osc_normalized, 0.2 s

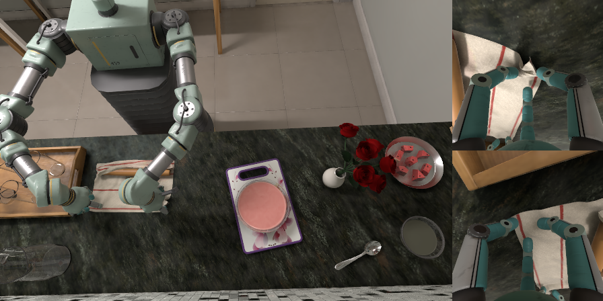R 616 -167 938, -1 0 -100, -68 73 0, 34, tips 0 -25 146, 22 13 146, -21 13 146. L 629 95 938, -1 0 -100, 73 69 0, 34, tips 0 25 147, 22 -12 146, -22 -12 147. Base. Camera 799 378 1899, -36 -2 -93, 6 100 -4

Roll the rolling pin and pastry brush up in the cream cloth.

[0.002, -0.003, -0.025, 0.000, 0.000, 0.000, 0.51, 0.000, 0.000, 0.000, 0.000, 0.000, 0.000, 0.000, 0.000, 0.000, 0.000, 0.003, -0.022, 0.000, 0.000, 0.000, 0.52, 0.000, 0.000, 0.000, 0.000, 0.000, 0.000, 0.000, 0.000, 0.000, 0.000, 0.000, 0.000]
